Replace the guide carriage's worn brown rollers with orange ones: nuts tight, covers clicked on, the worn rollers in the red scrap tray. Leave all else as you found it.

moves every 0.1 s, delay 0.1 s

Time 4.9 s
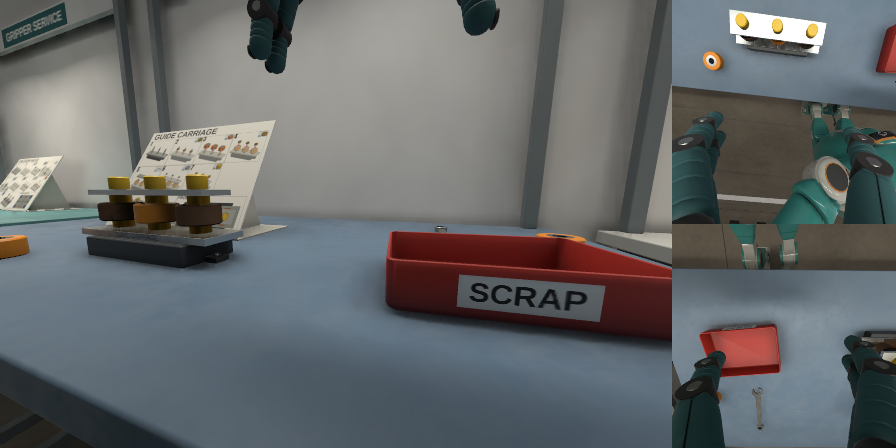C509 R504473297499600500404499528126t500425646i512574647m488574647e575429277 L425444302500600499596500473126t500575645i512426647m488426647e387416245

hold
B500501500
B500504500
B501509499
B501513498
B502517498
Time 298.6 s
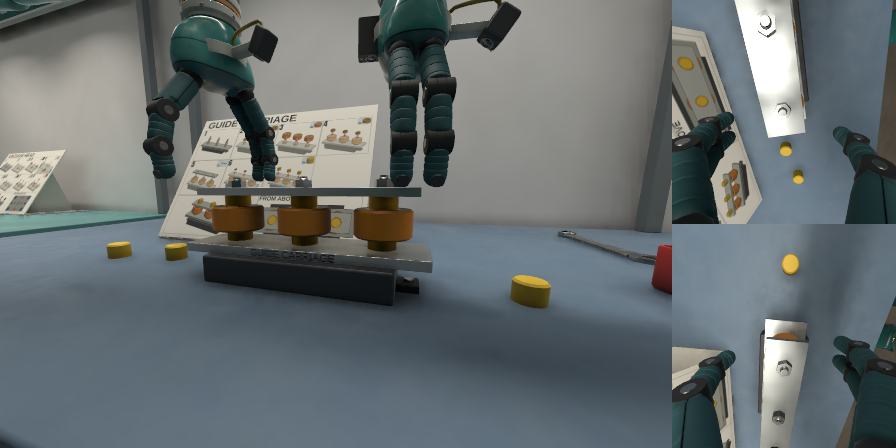C509 R518498309500600499485499401107t500437646i512561647m488562647e586439278 L465497324501600500451500413107t500563646i512438647m488438647e394454304

R537527489499500500500t500505500i500489500m500489500e533510485 L465529516501497500500t500494500i500511500m500512500
R536525489498500500500t500506500i500488500m500488500 L466529515502497500500t500494500i500512500m500513500
R533523490t500507500i500489500m500489500 L469526514502498499500t500493500i500511500m500512500
R526518493499500500500t500508500i500488500m500489500 L476520511t500492500i500512500m500512500
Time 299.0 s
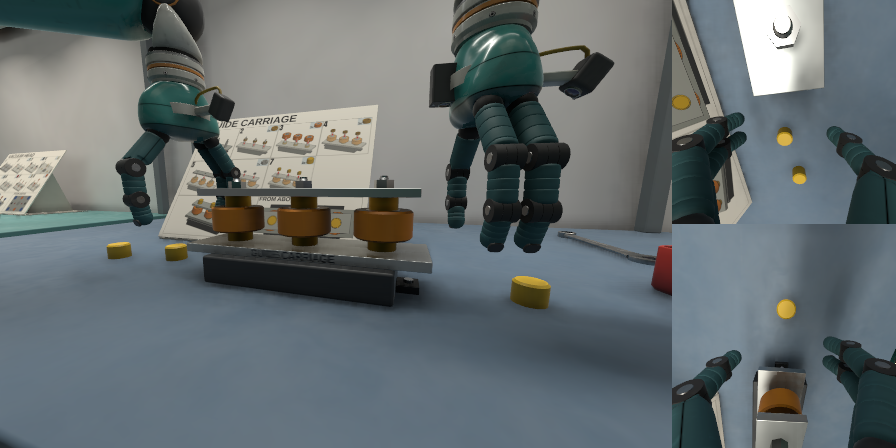C509 R534509304500600497485497401088t500444646i512549647m488550647e601444272 L450510331501600502455502411087t500556645i512451647m488452646e383456295

R517512495t500508500i500488500m500488500 L484514507501499500500t500491500i500512500m500512500
R509506498t500508500i500489500m500489500 L491507504t500491500i500511500m500505500
Rt500509500i500495500m500495500 Lt500491500i500505500m500505500
Rt500509500i500496500m500496500 Lt500491500i500504500m500503500
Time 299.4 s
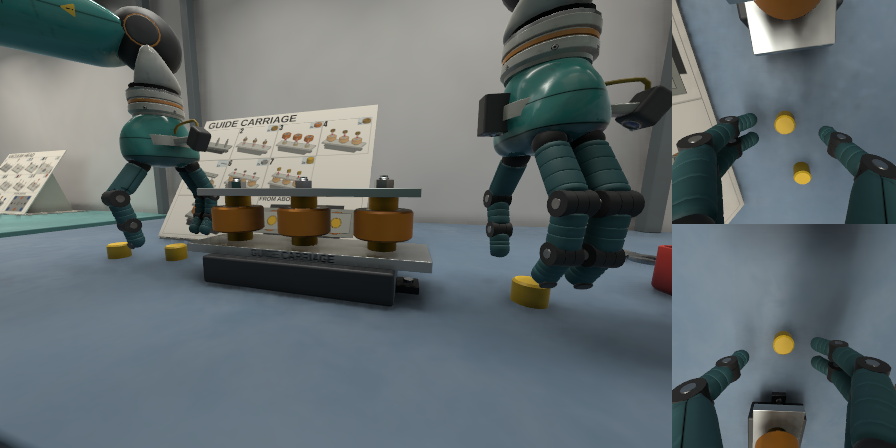C509 R542515302499600497485497401066t500453646i512536647m488536647e607448268 L442516335502600503456504410065t500546645i512464647m488465646e380456290

Rt500511500 Lt500493500i500501500m500501500
Rt500502499i500496499m500496499 L501500500t500494499i500507499m500506499
Rt500510498i500490498m500489498 Lt500497500i500501500m500501500
Rt500502500i500499500m500499500 Lt500496500i500504500m500503500
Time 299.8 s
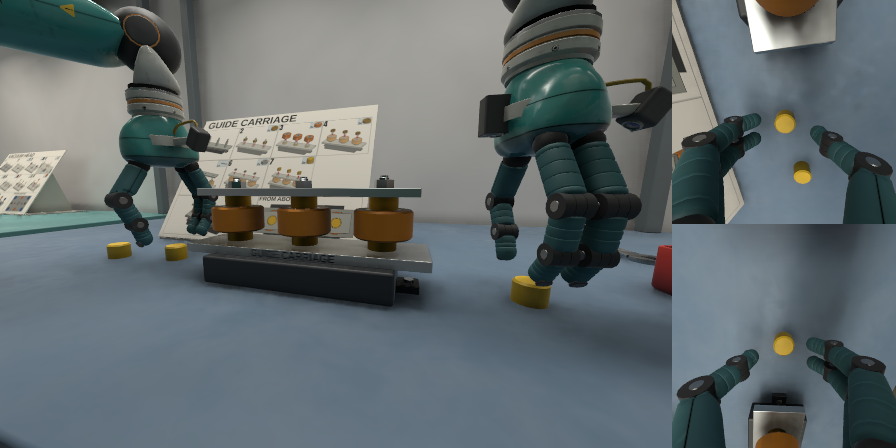C509 R542515302500600497485497401051t500464646i512532647m488533647e607448268 L442516335502600503456504410053t500537645i512468647m488467646e380456290

Rt500510499i500495499m500495499 L501500500t500487498i500508498m500509498
Rt500500501i500505501m500505501 Lt500498500i500500499m500501500
Li500497500m500498500
Li500494501
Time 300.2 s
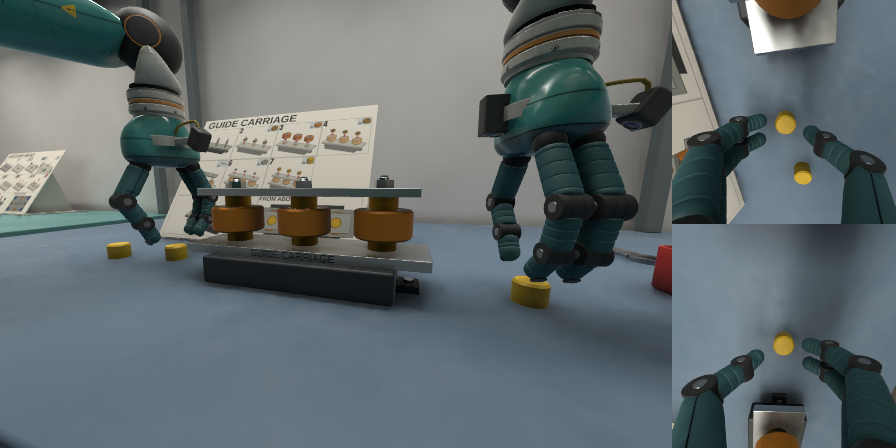C509 R542515302500600497485497401041t500469645i512527646m488528646e607448268 L442516335502600503456504410040t500530645i512473646m488473646e380456290

Lt500502501m500496501
R501502500t500505500i500495500m500495500 L500504500t500496501i500504501m500504501
R503504499t500505500i500495500m500495500 L498511500m500504500
R504508499t500505500i500495500m500495500 L498515499t500495500i500505500m500505500
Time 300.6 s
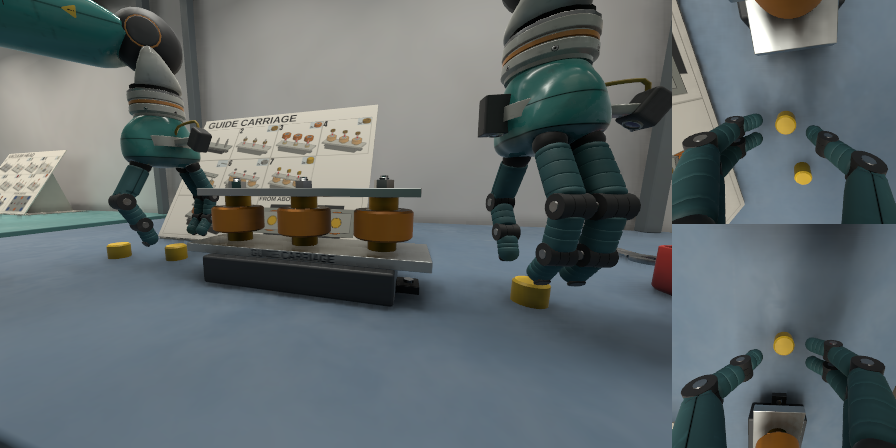C509 R542515302500600497485497401046t500468645i512531647m488531647e607448268 L442517335502600503456504410046t500533646i512469646m488469647e380456290

R502512499t500505500i500495500m500495500 L499512500t500494500i500506500m500505500
R500512500t500505500i500495500m500495500 L500507500t500494500i500506500m500505500
R500510500t500505500i500495500m500495500 L500503500t500494500m500505500
R500506500t500505500i500495500m500495500 Lt500494500i500506500m500505500
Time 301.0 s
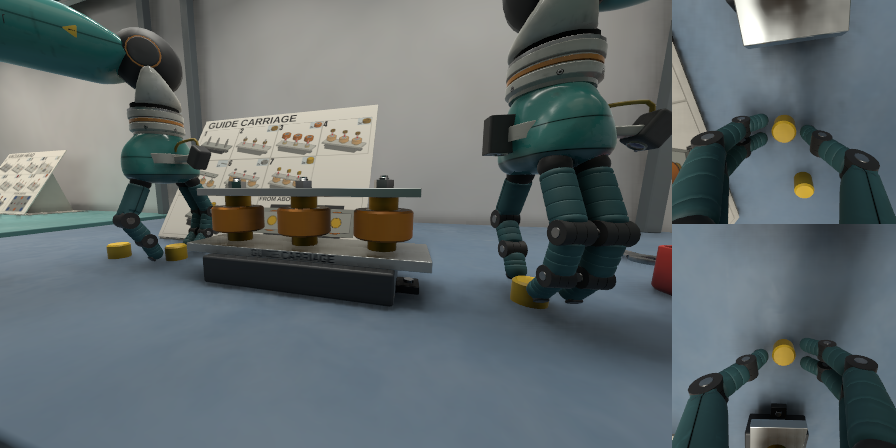C509 R543519302500600497485497401033t500475645i512524647m488525647e608450268 L442522335502600503456504410033t500526646i512476647m488475647e379458290

R500503500t500505500i500495500m500495500 Lt500494500i500506500m500505500
Rt500505500i500495500m500495500 Lt500494500i500506500m500505500
Rt500505500i500495500m500495500 Lt500494500i500506500m500505500
Rt500499500i500495500m500499500 Lt500499499i500501499m500505500
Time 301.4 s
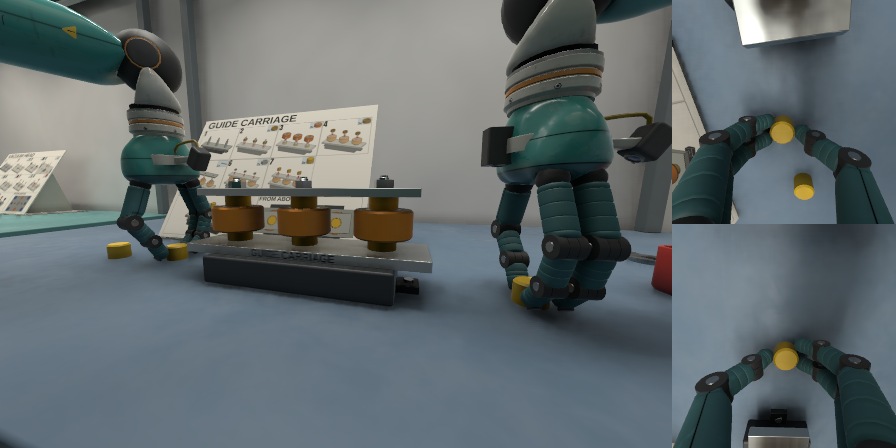C509 R543521302500600497485497401022t500480645i512519647m488520647e608451269 L442522335502600503456504410021t500519646i512481647m488481647e379458290

Rt500501500i500499500 Lt500497499i500503499m500501500
Rt500506498i500497499m500495499 Lt500492497i500507497m500504498
Rt500513495i500494497m500491497 Lt500486495i500510497m500507497
Rt500514495i500492497m500490497 Lt500488495
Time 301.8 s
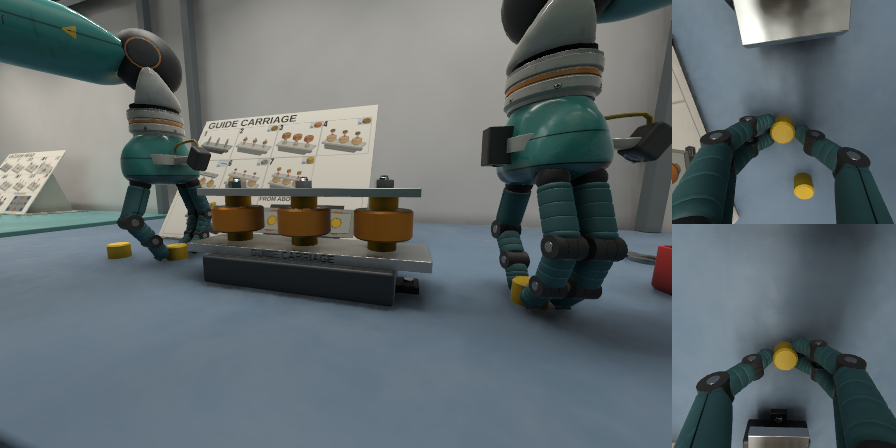C509 R543521302500600497485497401021t500480646i512517647m488519647e608451269 L442522335502600503456504410020t500519646i512482647m488482647e379457290

Ri500491497m500489496 Lt500489496
hold
Ri500491497 L499500500i500511496
Rt500512495
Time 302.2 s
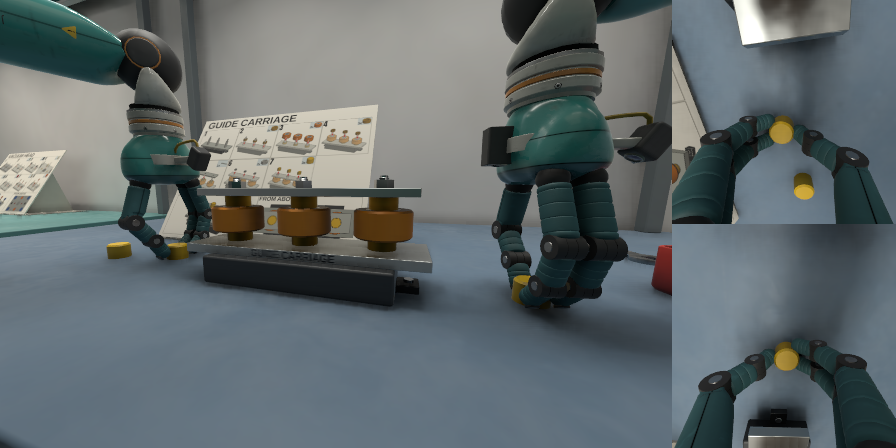C509 R543521302500600497485497401017t500483645i512516646m488518647e608451269 L442522335502600503456504410018t500517645i512482647m488483646e379458290

Ri500491497m500489496
Rt500513495
hold
R500499500i500490497 L500499500
R500496500 L500496500t500489496m500508498
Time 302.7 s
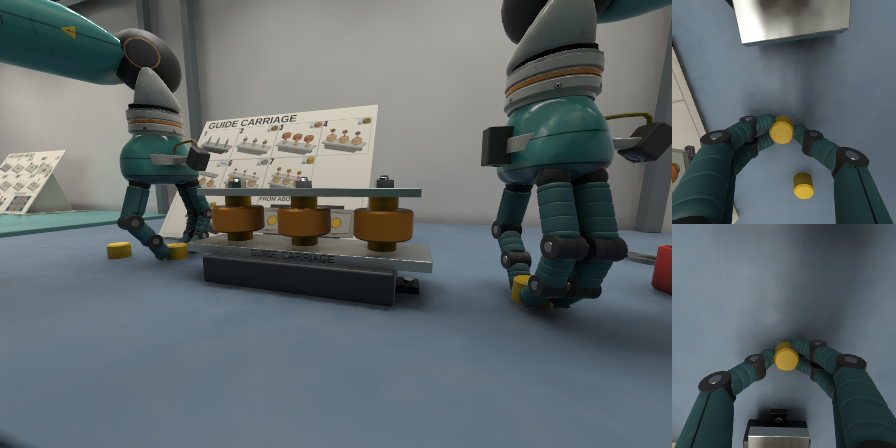C509 R543521302500600497485497401016t500483645i512516646m488518646e608451268 L442522335502600503456504410018t500517645i512482647m488483646e379457290

R500491500 L500491500500498500500m500508497
R499480500 L501480499500489500500t500488495i500511496
R497470501 L503470499500478500500i500512496
R492462503e491479499 L508463497500469500500m500508497e506492505
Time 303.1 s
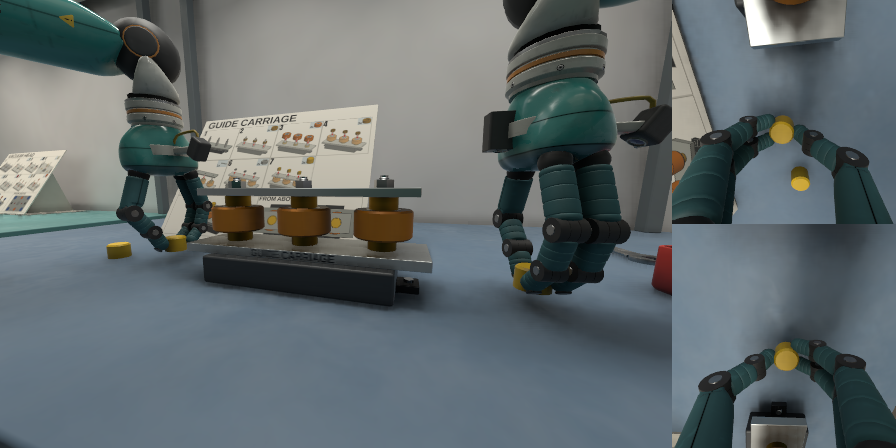C509 R543517301500600497485497401016t500483645i512515646m488518646e608449268 L442517334502600503462504407017t500517645i512482647m488483646e379456290

R485459504 L513461494499464500500e509492509
R478461506 L519462491499462500500t500487495m500509497e512493513
R471466508 L524467489500462500500t500486495i500513496m500510497
R465472510 L531472487500462500500
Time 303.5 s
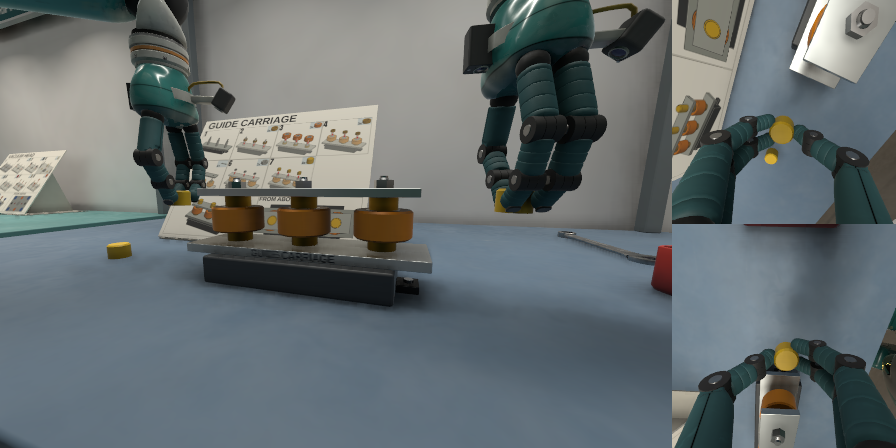C509 R537500303500600497485497401016t500483645i512515646m488518646e602440269 L447501332500600503513503401017t500517645i512482647m488483646e383453293

R462477511 L535477485499462499500
R462482511 L537481484499465499500
R463486510 L535485485500469500500
R472491508 L528490488500477500500e522491514
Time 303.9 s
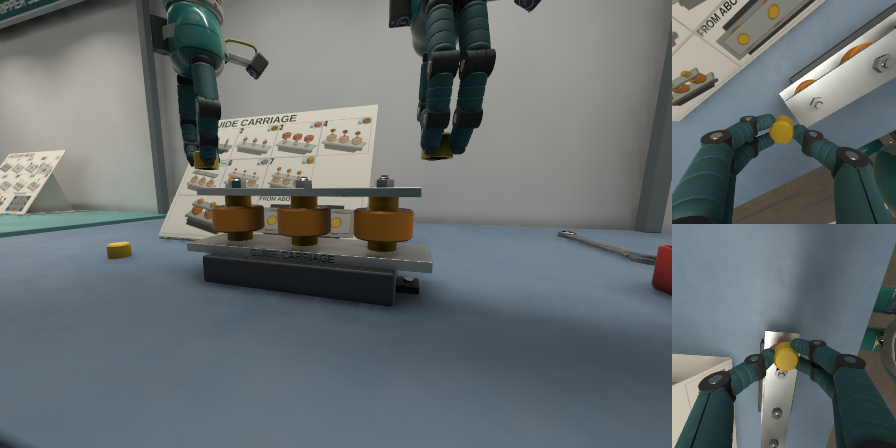C509 R521489308500600496485496401016t500483645i512515646m488518646e587435276 L462490326498600503563503422017t500517645i512482647m488483646e394451303

R481494505 L519494492499484500500
R490497502 L510496496499491500500
R497499501 L503499499
hold
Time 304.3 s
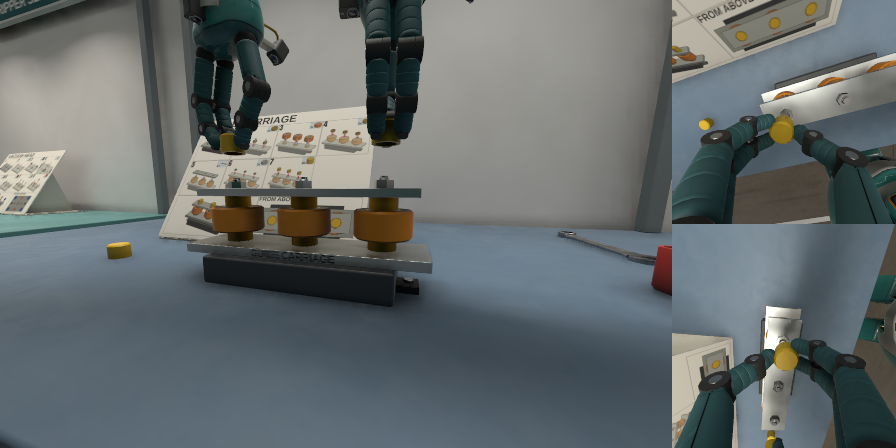C509 R512486310500600496485496401016t500483645i512515646m488518646e578434279 L470487322497600502580504441017t500517646i512482647m488483646e402448308

hold
R500506500500500499500 L501506499502500500500
R500512501500500498500 L501512498503500500500
R499514502500500498500 L501514498503500501500
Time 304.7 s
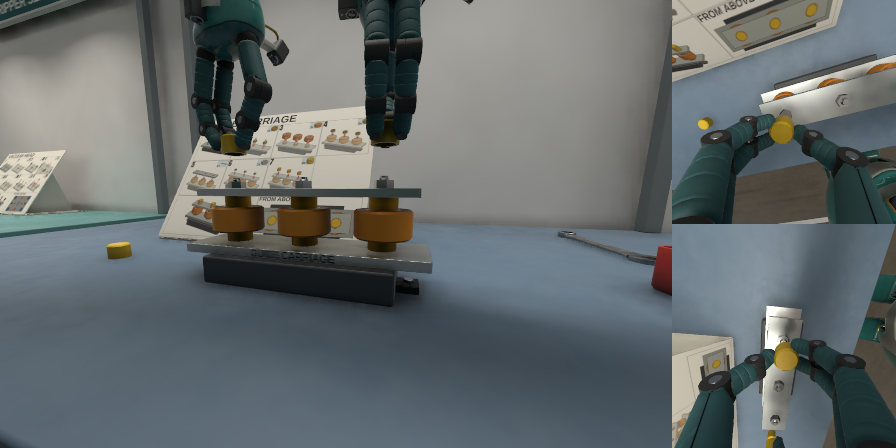C509 R512487310500600496485496401016t500483645i512515646m488518646e578434279 L471488322497600503581504442017t500517645i512482647m488483646e401449308

R499513501500500498500 L501513499503500501500
R500511500 L501511499502500501500
R501509500 L500508500
R500507500 L500507500
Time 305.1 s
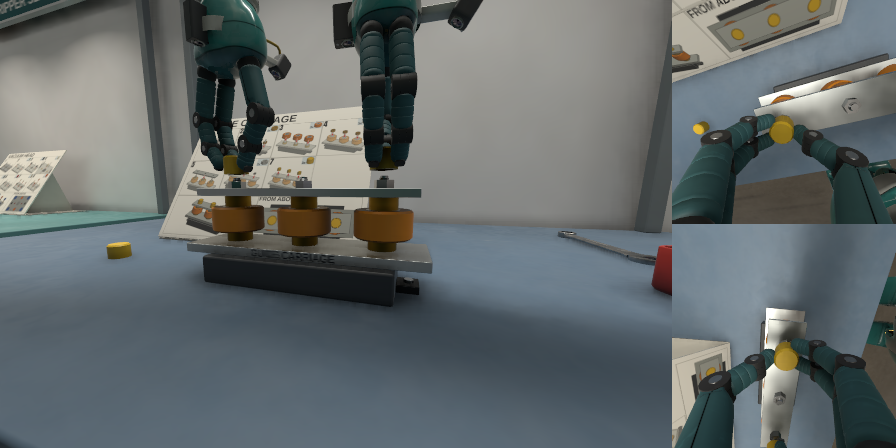C509 R512492311503600496485497401016t500483645i512515646m488518646e577436280 L471493321495600507581508442017t500517645i512482647m488483646e401450308

R500506500 L500507500
R500504500 L500504500
hold
hold
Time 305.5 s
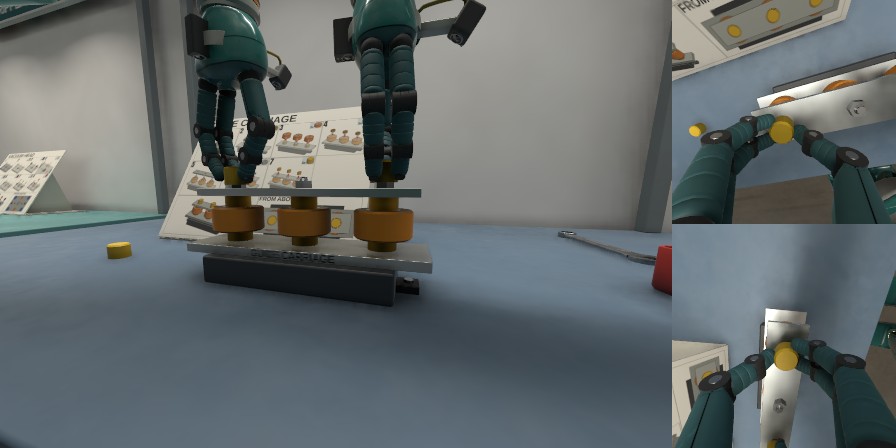C509 R512495311503600496485497401016t500483645i512515646m488518646e578437281 L471496321495600507581508442017t500517645i512482647m488483646e401451309

R500503500t500516493i500488495m500486495 L500503500t500483493i500516494m500512495
R500506500t500523489i500483492m500481492 L500506500t500477489i500521491m500517493
R500507500i500482492m500480492 L500507500t500476488m500518492
R500508500 L500509500i500522491
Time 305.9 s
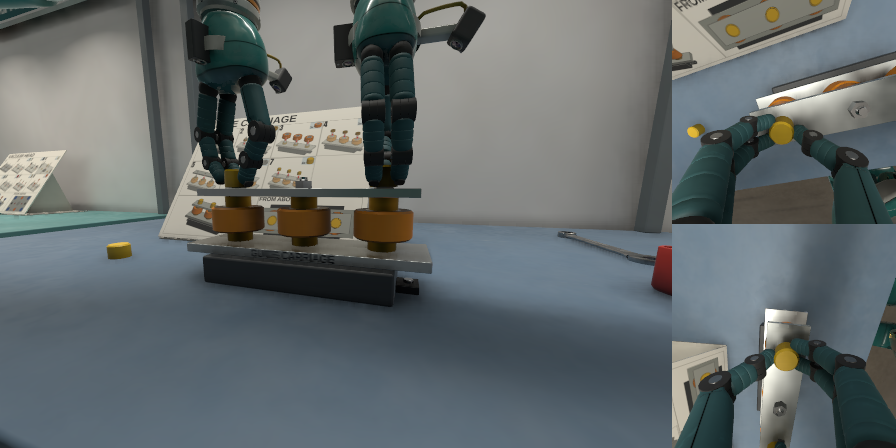C509 R512496311503600496485497401015t500484645i512515646m488517646e578438281 L471497321495600507581508442016t500516645i512483647m488484646e401452309

R500510500t500523489 L500511500
R500512500 L499512500
R500512501499500499500 L499512501t500476488i500521491
hold
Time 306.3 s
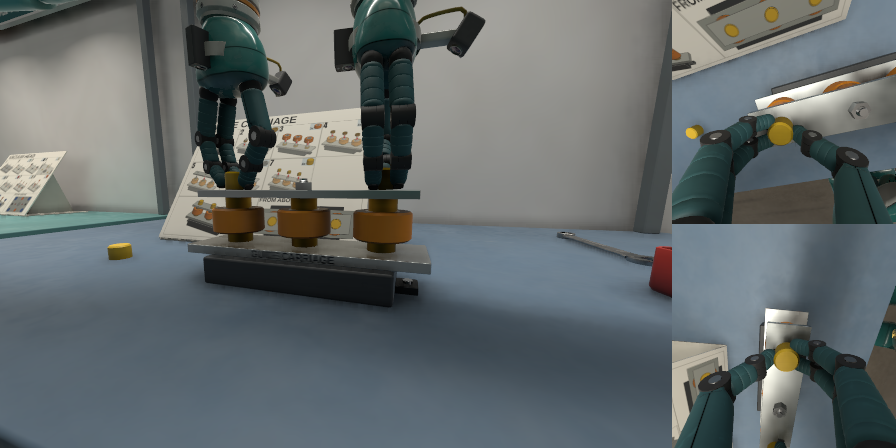C509 R512497311502600497485498401015t500484644i512514645m488517646e578438282 L471498321496600508581508442015t500515644i512482647m488484645e400452309

hold
R500512500t500512495i500491497m500490497 L499512501t500488495i500512497m500510497
R500513500t500499500i500499500m500499500 Lt500501500i500501500m500501500
Rt500499500i500501500m500501500 Lt500502500i500499500m500499500
R500512501t500497500i500503500m500503500 Lt500504501i500498500m500498500
R500507501t500496501i500504500m500504501 L498505501t500505502i500498500m500498500
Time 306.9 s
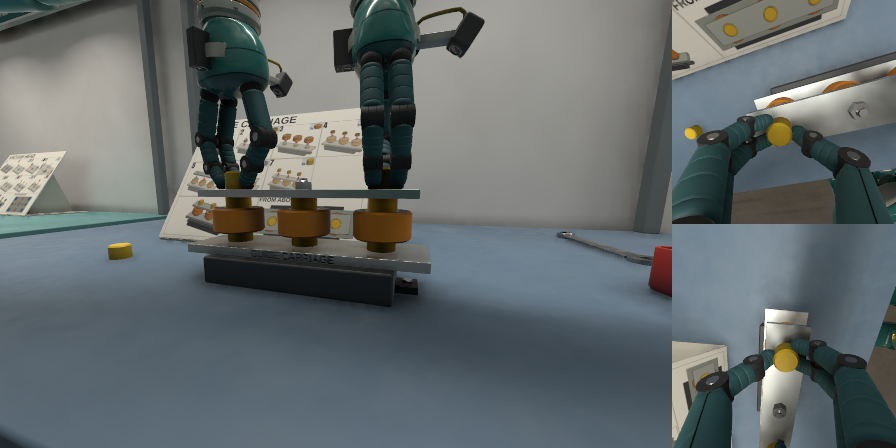C509 R512497311503600497485498401016t500483644i512515646m488517645e578439282 L472498321496600508581508442017t500515643i512480647m488482646e401453309

R500500501t500490502i500510501m500509502 L498498501t500512503i500494500m500492501
R500489500t500478503i500521501m500520502e497491497 L498488501t500521503i500488500m500485501
R502478499t500466501i500528500m500530500 L498477501t500522502i500490500m500489501
R513470496501500501500t500477500i500522500m500522500 L490468503t500511501i500494500
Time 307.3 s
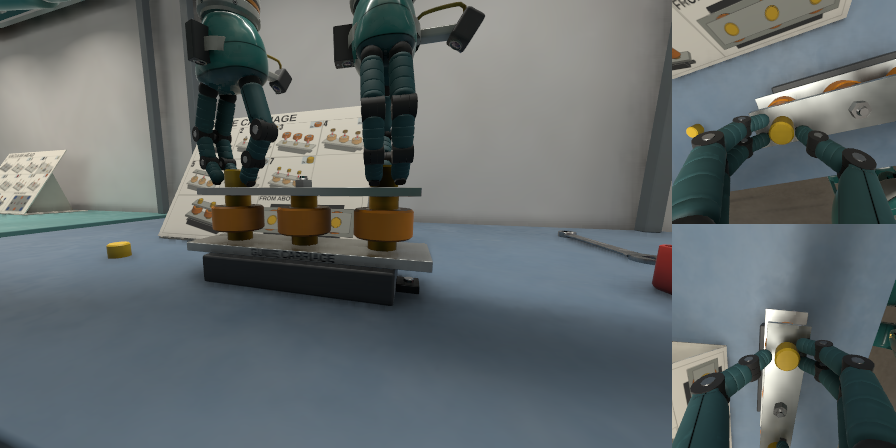C509 R512495311503600496485497401034t500474645i512525646m488525647e577437281 L471496321495600507581508442033t500524645i512474647m488475646e401452308

R526470493502500502500t500489500i500512500m500512500 L480469506499500500500t500501500
R534472490m500502500 L468488510
R537475489501500501500 L460510512499500500500e468501474
R535478490 L458523513498500500500
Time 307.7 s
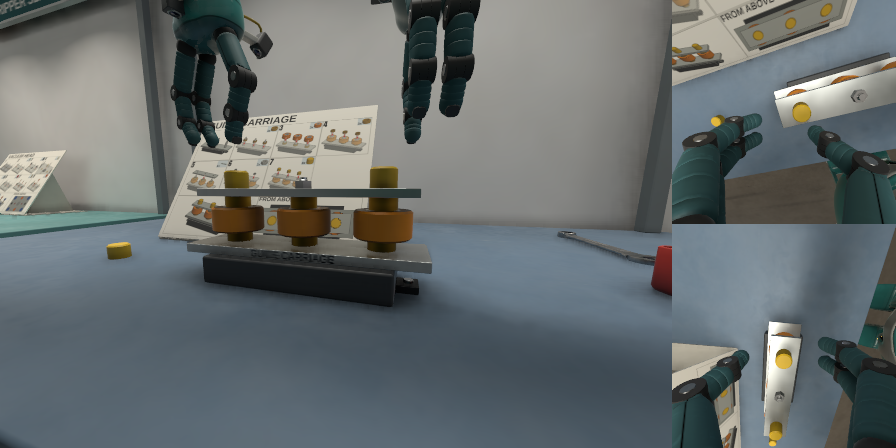C509 R519484309501600498485498401076t500452645i512545646m488546647e586432274 L465485323496600506581507442050t500535645i512468647m488468647e395449304

R532481491500500500500 L460527513
R524485493500500500500 L461530513
R517490495500500500500 L461530512500500500500
R508495498 L461530512499500499500
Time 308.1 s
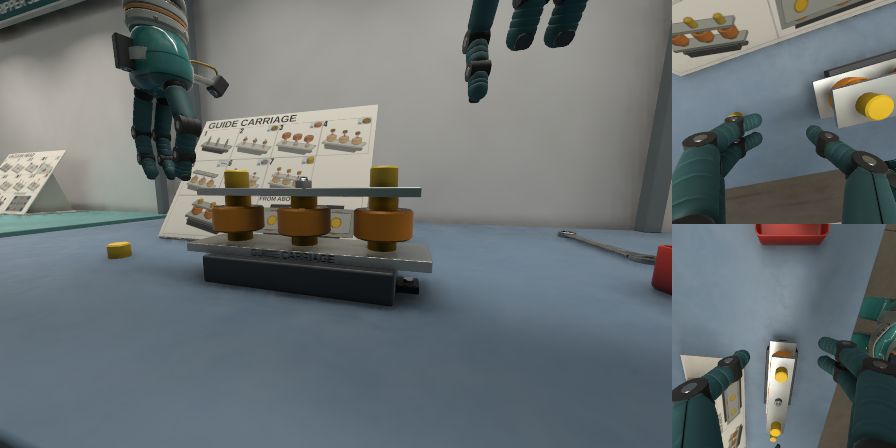C509 R534474304500600500485500401075t500453646i512545647m488546647e598430266 L447495329496600504581505442048t500533645i512468647m488468647e382451292

L461529512
L463528512
L466526511500500500500
L473520509
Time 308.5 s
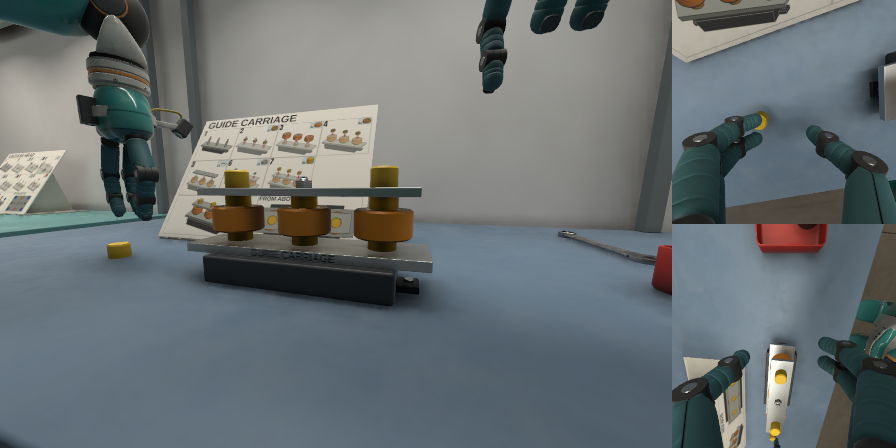C509 R537472303500600500486500401075t500453646i512545647m488546647e599429265 L428510335497600503581504442048t500533645i512468647m488468647e375451281

L482513506500500500500
L491507503
hold
hold
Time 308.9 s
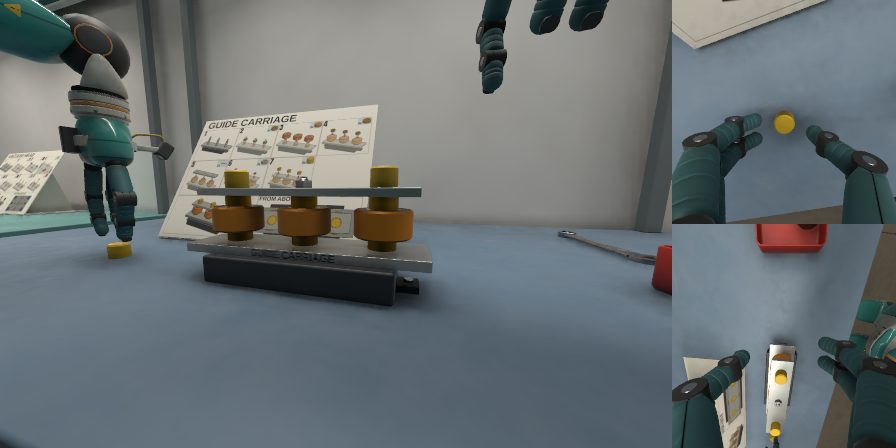C509 R537473303500600500485500401075t500453646i512545647m488546647e599429265 L419516337497600502581503442048t500533645i512468647m488468647e374451278

hold
hold
L501508500t500496500i500504500m500504500
L501514499t500495500i500505500m500505500
L500514499i500505500m500505500
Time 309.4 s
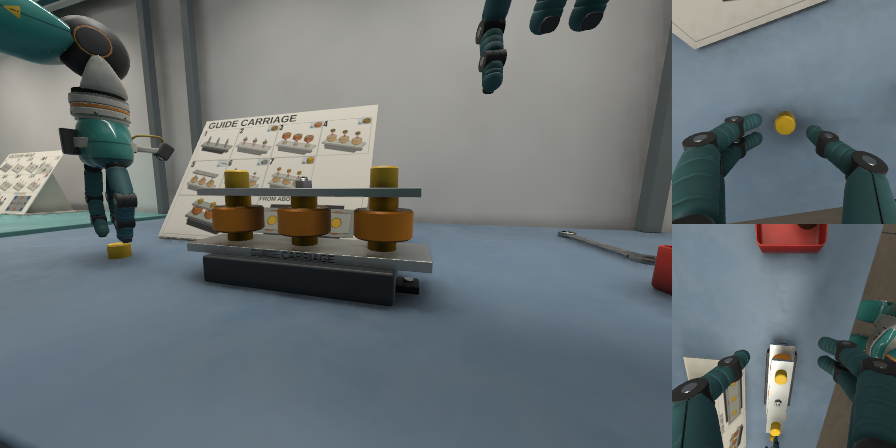C509 R537473303500600500485500401075t500453646i512545647m488546647e599429265 L420517337497600502581504442047t500533645i512468647m488469647e374451278

L500510500t500495500i500505500m500505500
L500505500t500495500i500505500m500505500
L500502500t500495500i500505500m500505500
Lt500495500i500505500m500505500
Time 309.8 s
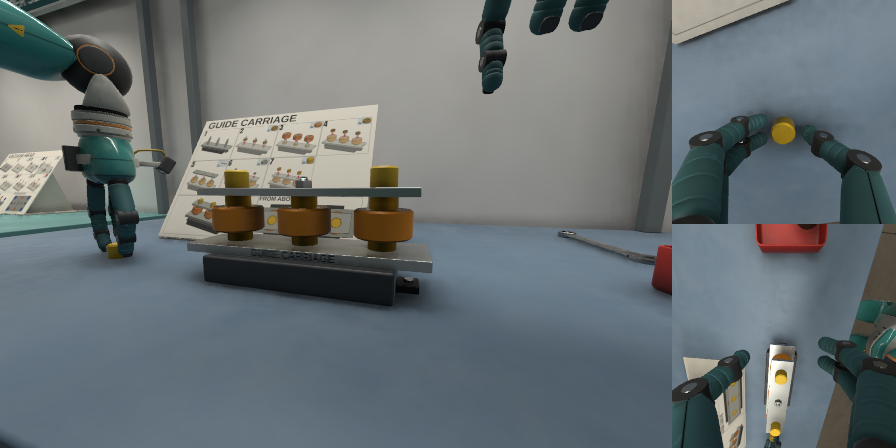C509 R537473303500600500485500401075t500453646i512545647m488546647e599429265 L420522337497600502581503442037t500528645i512474647m488474647e374452279

Lt500495500i500505500m500505500
Lt500495500i500505500m500505500
Lt500495500i500505500m500505500
Lt500495500i500505500m500505500
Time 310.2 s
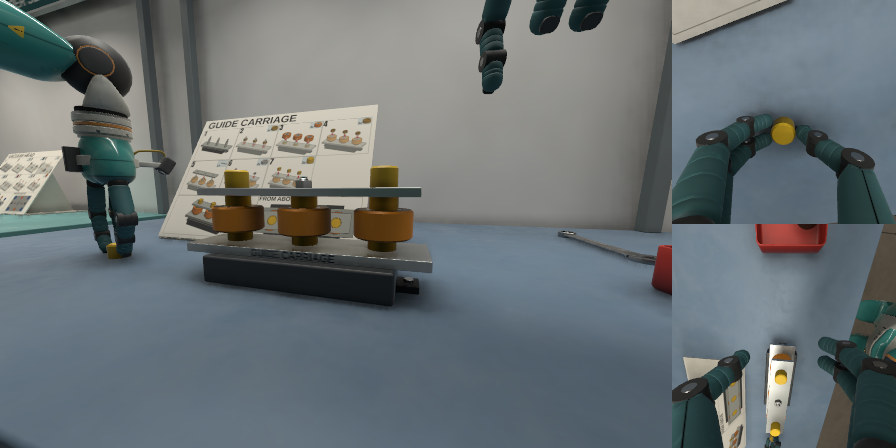C509 R537473303500600500485500401075t500453646i512545647m488546647e599429265 L420522337497600502581503442025t500522645i512479647m488480647e374452279

Lt500501500i500505500m500500499
Lt500499500i500501500m500501500
Lt500494497i500504498m500505498
Lt500487495i500506497m500509497
